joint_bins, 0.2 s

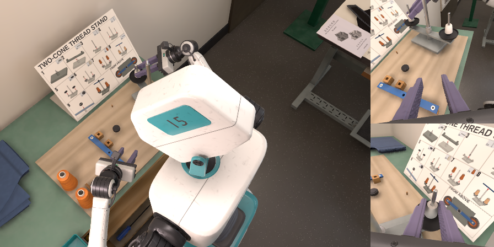R joints 17 25 21 90 -115 79 -52, 583 -349 132, 68 52 -52, 61 -79 0, 27. L joints 24 33 -42 131 -128 70 -5, 378 -16 144, 27 -70 -66, -93 -36 0, 42. Torso joints 394. Base. Camera -78 318 1334, 25 -41 -88, -84 -54 1

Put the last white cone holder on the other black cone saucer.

128 128 128 128 128 128 128 83 128 128 128 128 128 128 128 83 128 128 128 128
